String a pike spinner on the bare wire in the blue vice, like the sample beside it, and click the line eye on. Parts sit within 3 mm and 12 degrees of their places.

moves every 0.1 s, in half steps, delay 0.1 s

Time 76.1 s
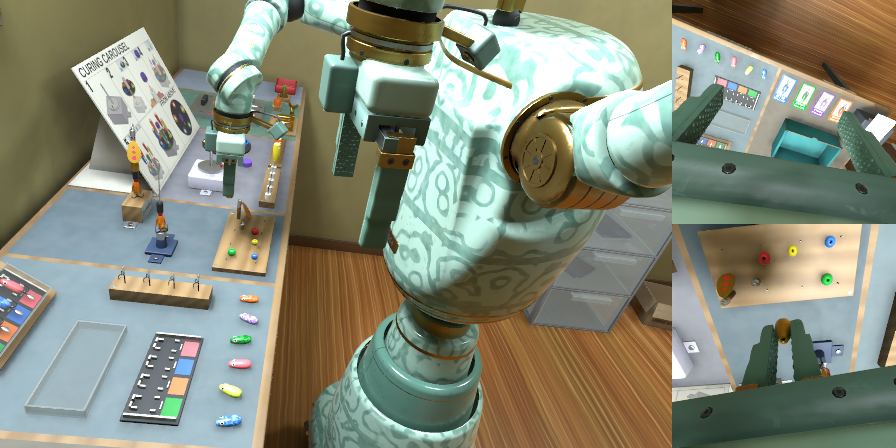C532 R464615450500600500514500401014e480536516 L513552342500600501519501402110e579495312

R448414474501508499500
R443418473500508500500
R438426470500508500500
R435436468500508500500
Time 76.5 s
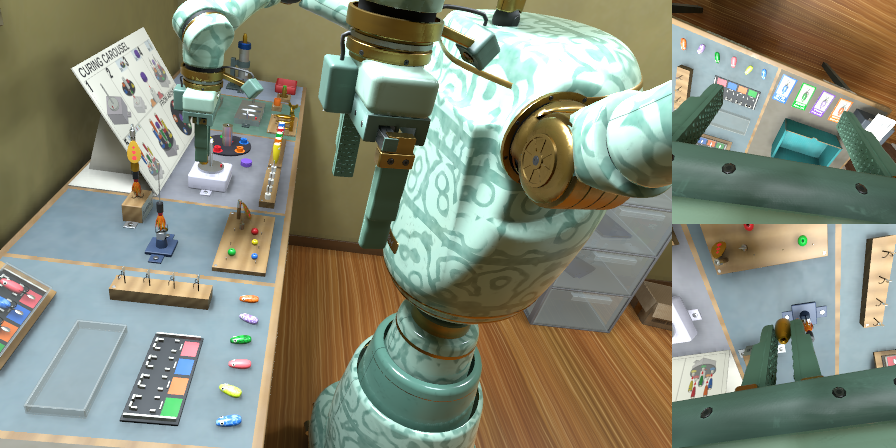C532 R452597444501600500508500400014e480527510 L513552342500600501519501402110e579495312

R435460468499508501500
R441486470499508501500
R457504479
R474512490
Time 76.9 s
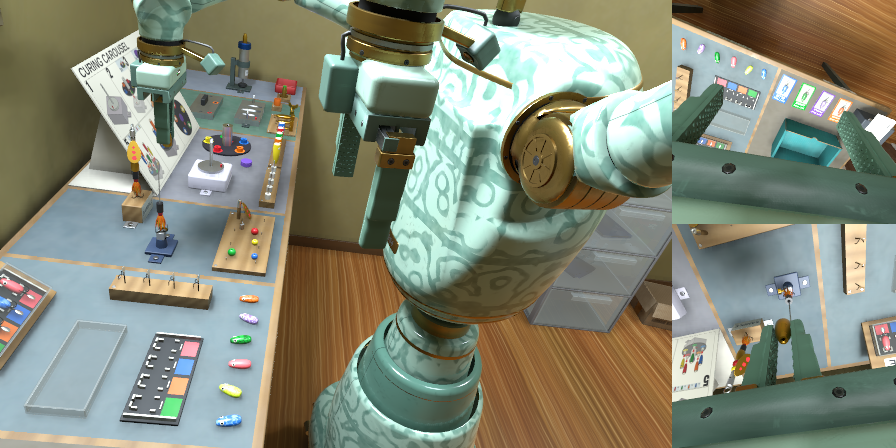C532 R439590438501600500502500400014e478524498 L513552342500600500519501402110e579495312

R487510496
hold
hold
R501500501500502500500
hold
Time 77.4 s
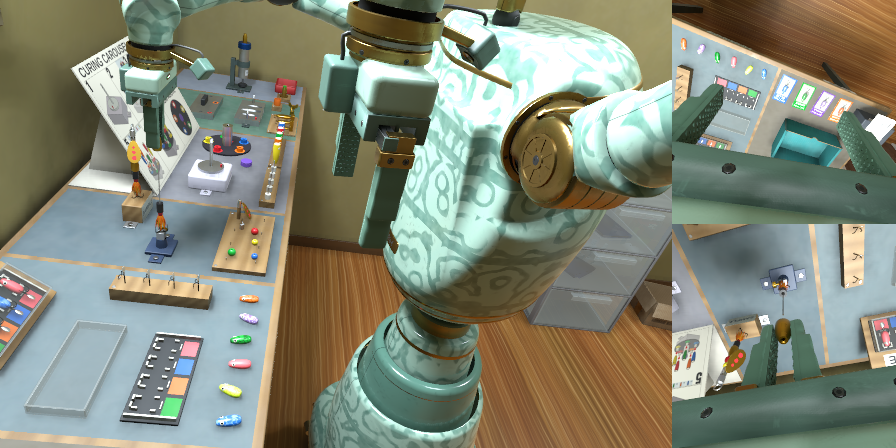C532 R436592437501600500502500400014e478526495 L513552342500600501519501402110e579495312

hold
R503508500
R503516500
R501520501
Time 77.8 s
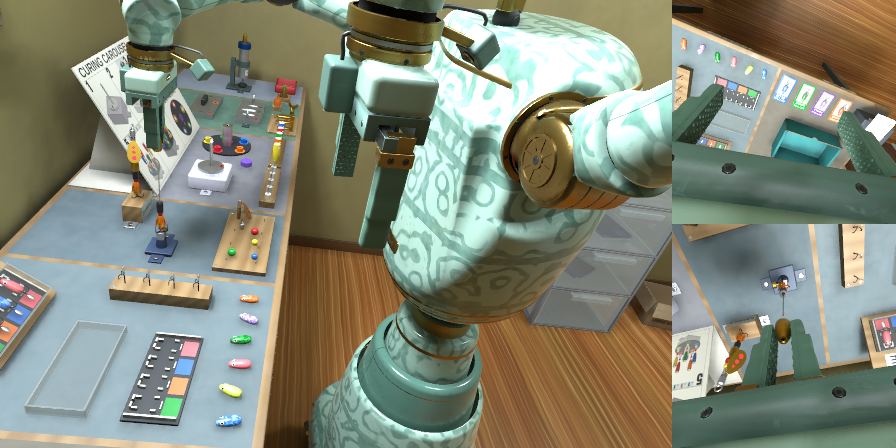C532 R436593437501600500501500400014e478526495 L513552342500600501519501402110e579495312

R501520501
R501516501
R500512500
R500512500
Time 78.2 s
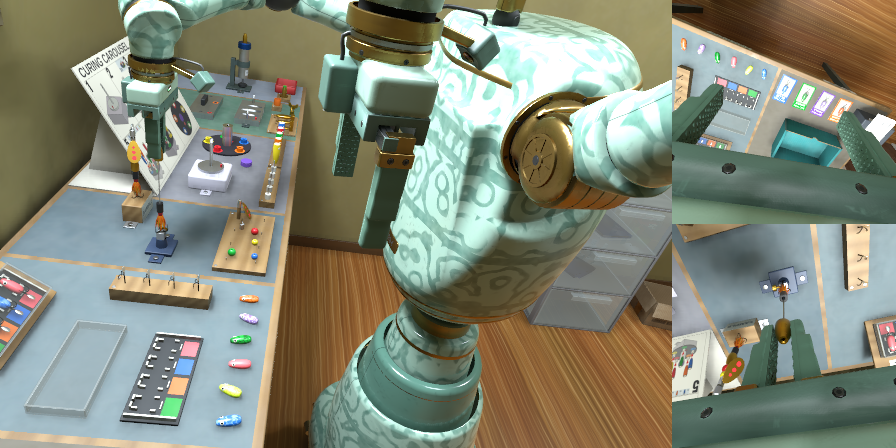C532 R437597437501600500501500400014e477528495 L513552342500600501519501402110e579495312

R501512499
hold
hold
R501498501
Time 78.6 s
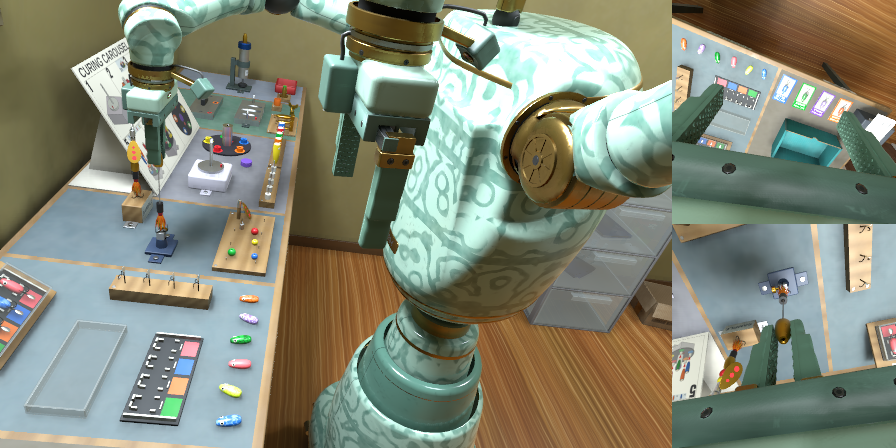C532 R437599437501600500501500400014e477530495 L512552342500600501519501402110e579495312

hold
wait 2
R500514500
R500532500
R500548500
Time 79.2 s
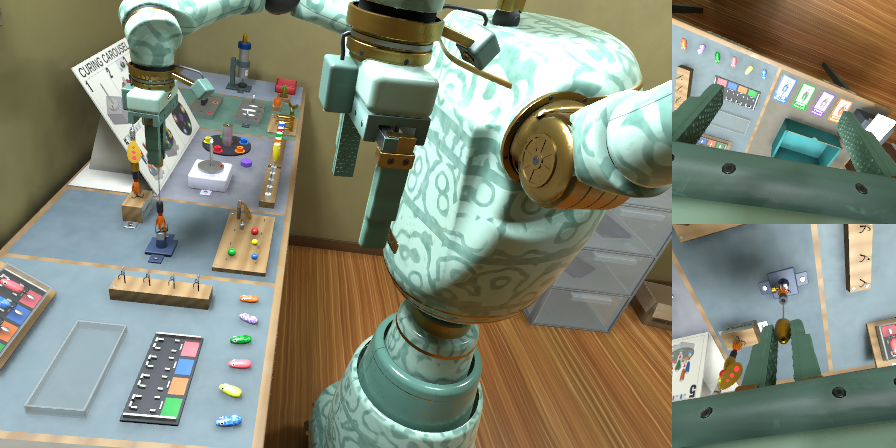C532 R437600437501600500501500400014e477530495 L513552342500600501519501402110e579495312

R500554500
R500556500
R500550500
R500538500
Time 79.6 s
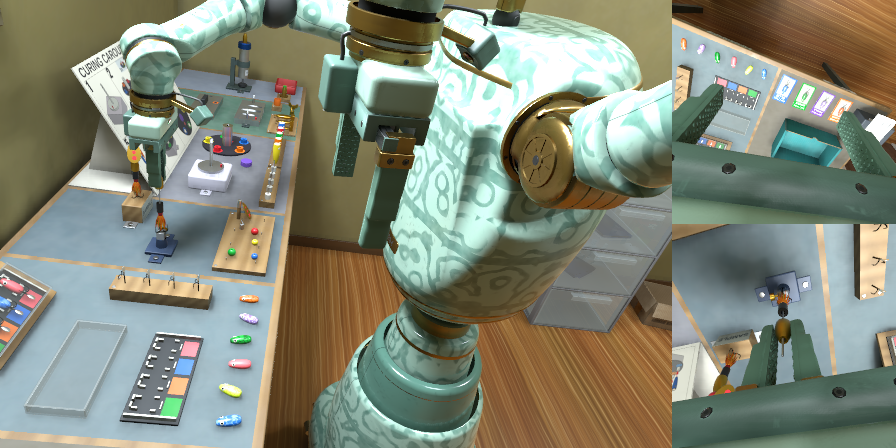C532 R436612437501600500501500400014e475537494 L513552342500600501519501402110e579495312

R500526500500500500511
hold
R503502500
hold
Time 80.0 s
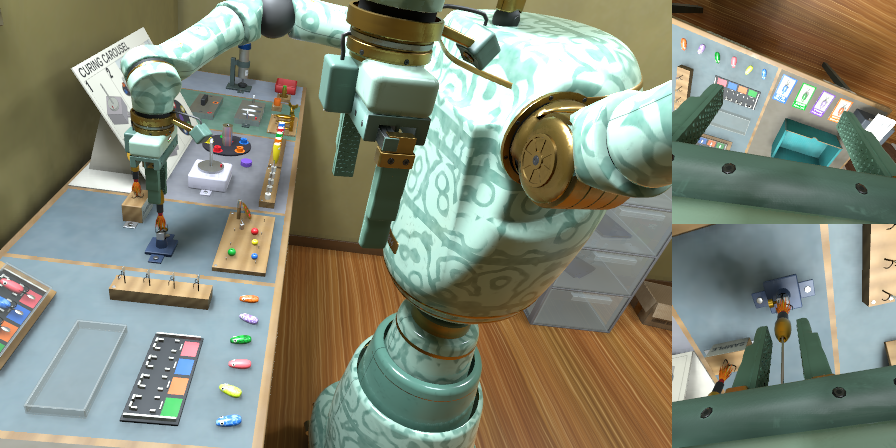C532 R436618437501600500501500400025e475541493 L513552342500600501519501402110e579495312

hold
hold
R516496501
R536494503
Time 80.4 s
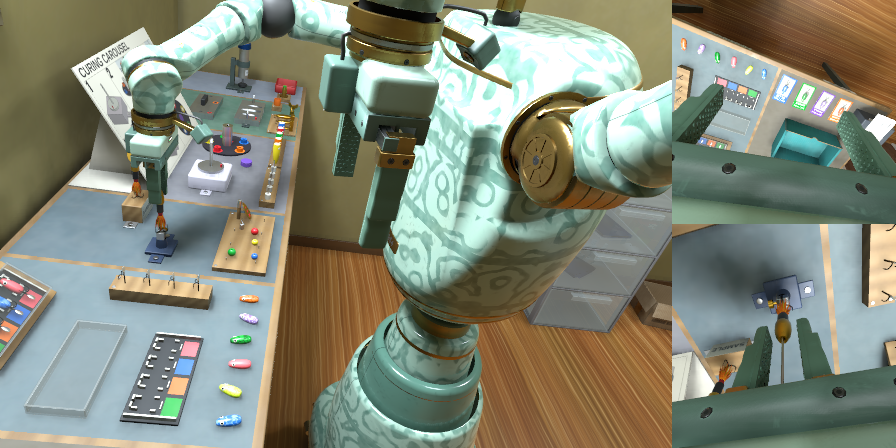C532 R437618437501600500501500400025e475541493 L513552342500600501519501402110e579495312

R561494510
R579498517500500500500
R584506530
R585516540500500500500
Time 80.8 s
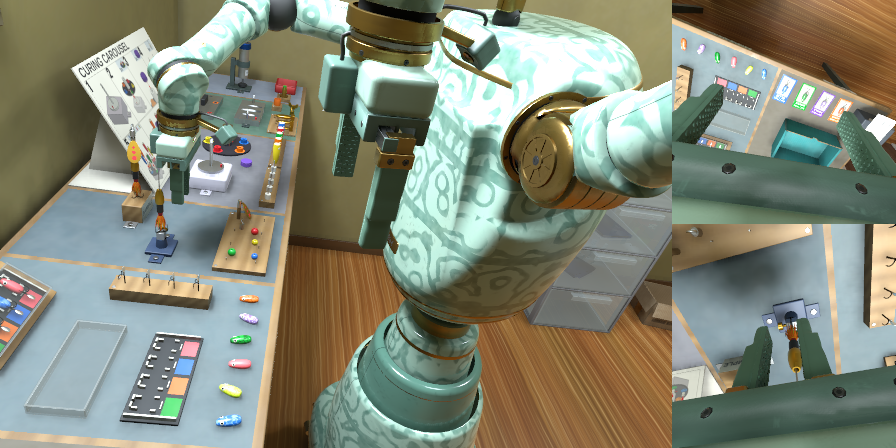C532 R448617439500600500501500400025e476538501 L513552342500600501519501402110e579495312

R586522548
R583524551
R579530550
R572536546
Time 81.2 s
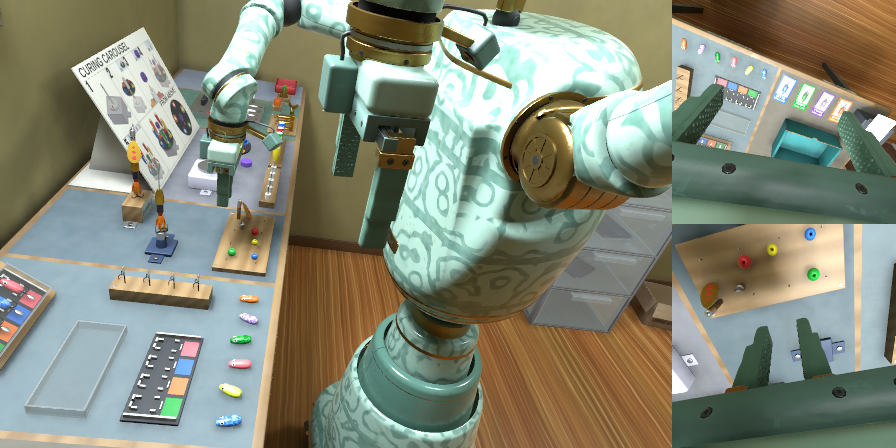C532 R467621448500600500501500400025e479538513 L513552342500600501519501402110e579495312

R553546534
R532550521500500500500
R517542510
R506528503
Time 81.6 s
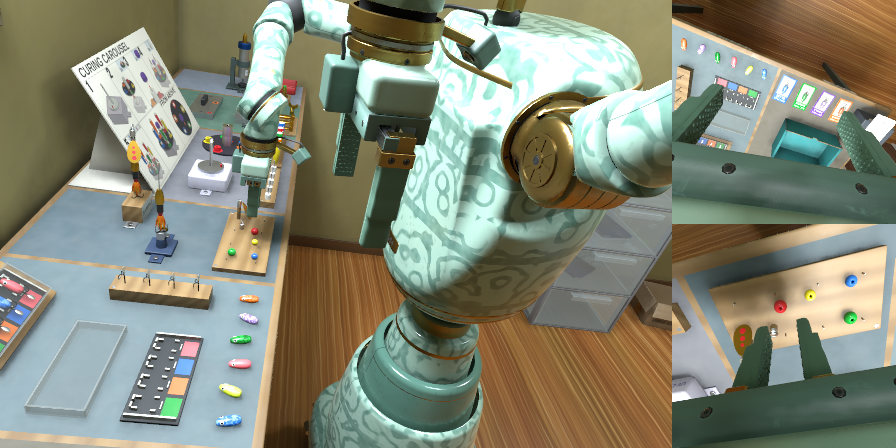C532 R478631455500600500501500400025e481543520 L513552342500600501519501402110e579495312

R501516501
hold
hold
hold
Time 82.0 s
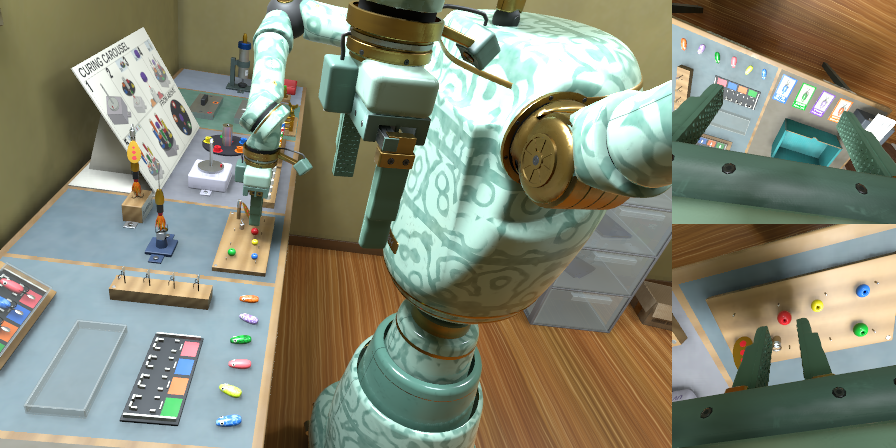C532 R479635456500600500501500400025e481546519 L513552342500600501519501402110e579495312

R501508499
R501520499
R501528499501498499500
R500528500
R500522500
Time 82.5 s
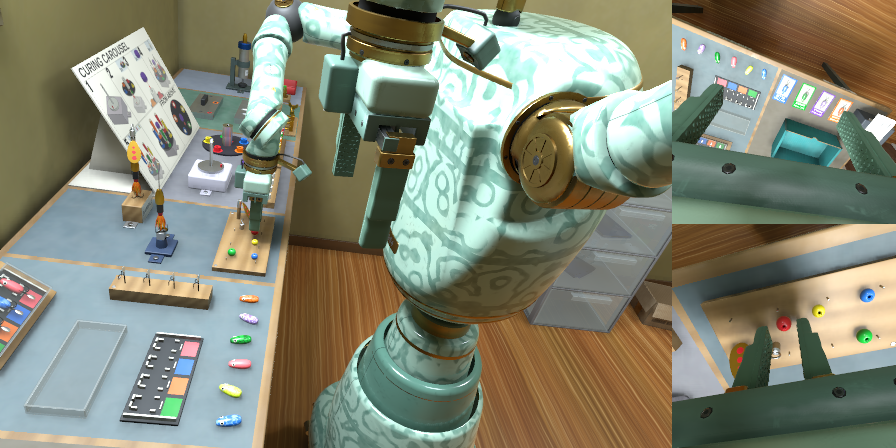C532 R479639456500600500502500400025e480548518 L513552342500600501519501402110e579495312

R501516499
R501508499
R501504501
hold
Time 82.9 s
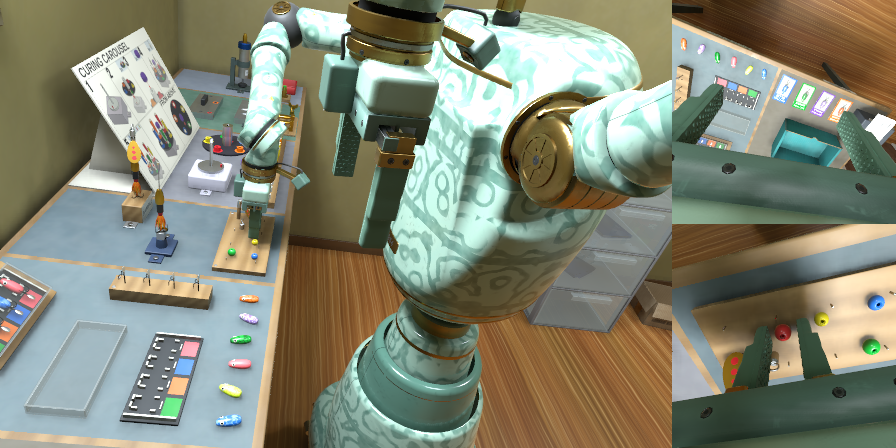C532 R479642455501600501502501400025e480550517 L513552342500600501519501402110e579495312

R500500500500500500475
hold
hold
hold
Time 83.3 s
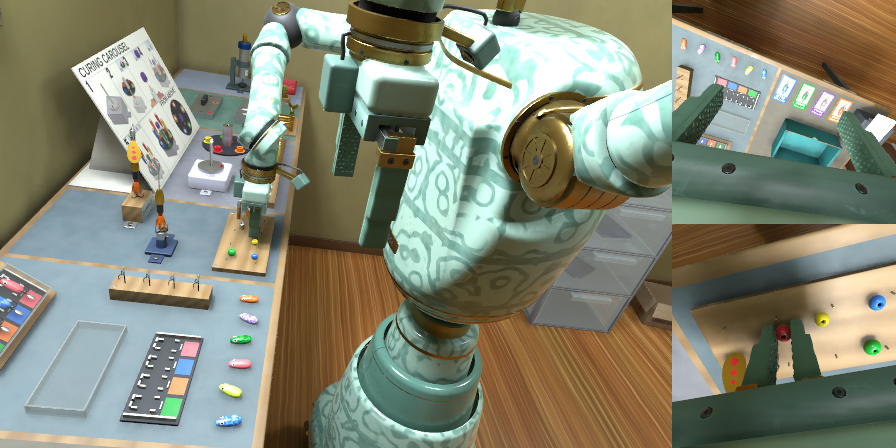C532 R479643456501600501502501400014e480550517 L513552342500600501519501402110e579495312

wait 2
R501478501
R501454501
R497428500
R490408496
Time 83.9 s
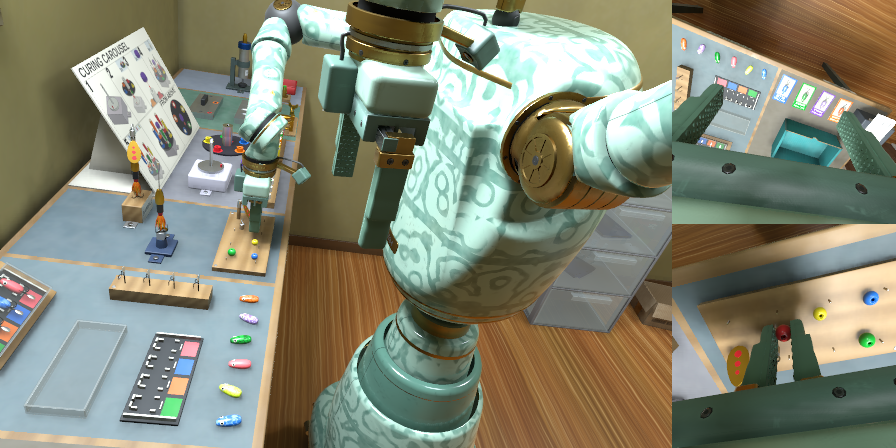C532 R479638456500600500502500400014e480547518 L512552342500600501519501402110e579495312

R475400488
R460404482
R442414474
R432422468
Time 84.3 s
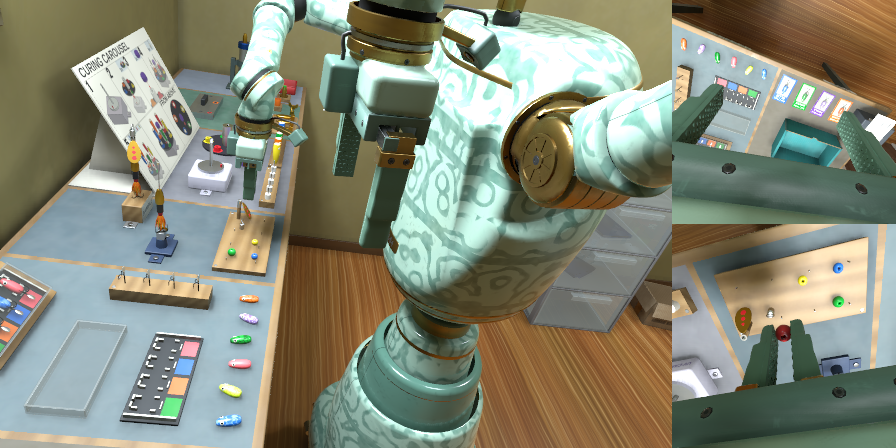C532 R474618453500600500502500400014e481535519 L513552342500600501519501402110e579495312

R426424465
R423426465499502501500
R422432467
R419440464
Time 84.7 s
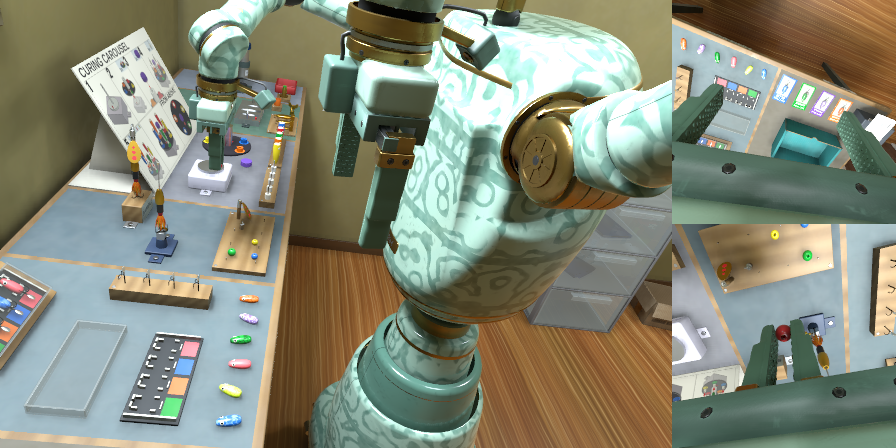C532 R458601446501600500502500400014e480527512 L513552342500600501519501402110e579495312

R422460464
R429484468
R449504478
R470512489
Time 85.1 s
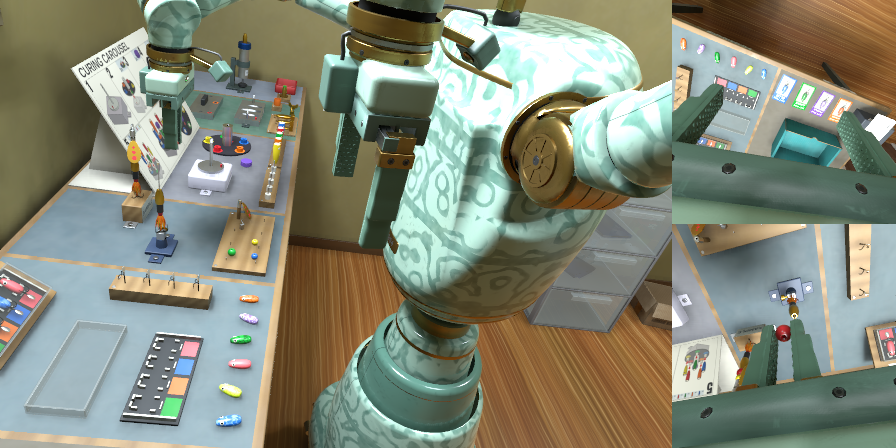C532 R441592439501600500501500400014e478525499 L513552342500600500519501402110e579495312

R487510496
hold
hold
hold
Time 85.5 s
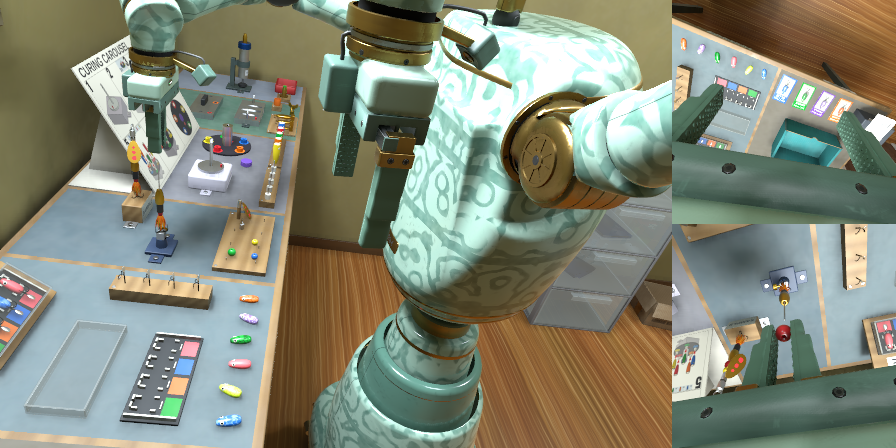C532 R437594437500600500501500400014e478526495 L513552342500600501519501402110e579495312

hold
hold
R501500501
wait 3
R500506500
R501514499
R501518499
